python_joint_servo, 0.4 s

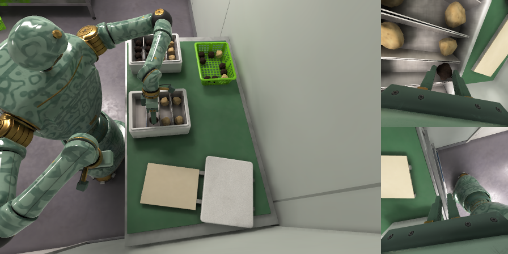R joints 121 51 -82 122 -115 127 88, 426 -205 159, 1 0 -100, -87 -50 -1, 14. L joints 120 41 -96 121 117 -78 132, 478 79 97, 18 -34 -92, 46 -80 39, 38. Torso joints 204. Base. Camera 720 -266 921, -8 41 -91, 92 38 9
right.servo_j([2.120, 0.892, -1.434, 2.122, -2.007, 2.216, 1.538])
right.gripper.move(0.014)
left.servo_j([2.098, 0.724, -1.681, 2.115, 2.037, -1.356, 2.305])
left.gripper.move(0.038)
torso.move(0.204)
base.move(0.000, 0.000, 0.000)

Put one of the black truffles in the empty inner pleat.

left.servo_j([2.046, 0.696, -1.701, 2.105, 1.957, -1.321, 2.315])
